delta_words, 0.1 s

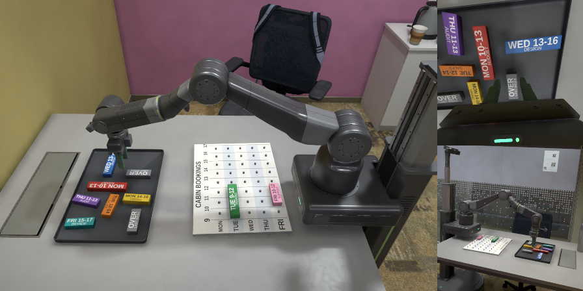R -340 845 920, 0 100 0, 1 0 100, 42. Base. Camera 932, 1 64 77, 100 -1 0

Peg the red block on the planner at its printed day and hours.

R left 2 down 1 B532500500
